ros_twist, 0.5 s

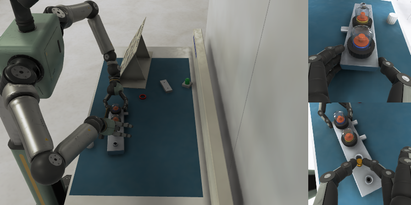R 345 -52 1016, 19 66 -73, 96 -28 0, 9, tips 0 -14 145, 23 89 140, 0 12 147, -23 92 138. L 329 171 935, 11 -86 -50, -99 -12 -1, 76, tips 0 48 145, 23 -39 147, 0 -46 146, -23 -46 147. Base. Camera 583 -1103 2095, -3 75 -66, 100 2 -1

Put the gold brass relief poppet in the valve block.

right_twist: {linear: {x: -0.001, y: 0.014, z: -0.011}, angular: {x: 0.00, y: 0.00, z: 0.00}}
right_gripper: {position: 0.000}
right_thumb: {thumb_x: 0.000, thumb_y: 0.000, thumb_z: 0.000}
right_index: {index_x: 0.000, index_y: 0.000, index_z: 0.000}
right_middle: {middle_x: 0.000, middle_y: 0.000, middle_z: 0.000}
right_ring: {ring_x: 0.000, ring_y: 0.000, ring_z: 0.000}
left_twist: {linear: {x: 0.000, y: 0.000, z: 0.000}, angular: {x: 0.00, y: 0.00, z: 0.00}}
left_gripper: {position: 0.061}
left_thumb: {thumb_x: 0.000, thumb_y: 0.000, thumb_z: 0.000}
left_index: {index_x: 0.000, index_y: 0.000, index_z: 0.000}
left_middle: {middle_x: 0.000, middle_y: 0.000, middle_z: 0.000}
left_ring: {ring_x: 0.000, ring_y: 0.000, ring_z: 0.000}
cmd_vel: {linear: {x: 0.000, y: 0.000}, angular: {z: 0.000}}
